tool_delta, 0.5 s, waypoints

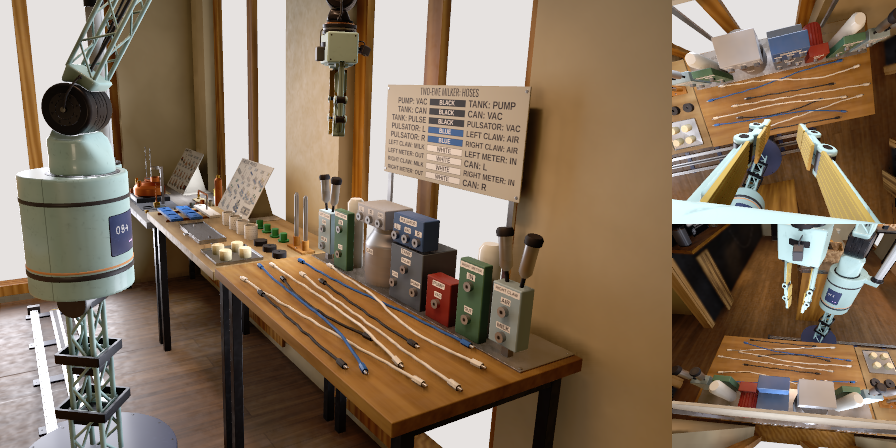R 4 105 1547, -1 100 0, 18 0 -98, 52. Base. Camera 639, 1 24 97, 100 -2 0

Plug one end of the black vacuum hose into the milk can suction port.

R495502704499501468477 B500500500
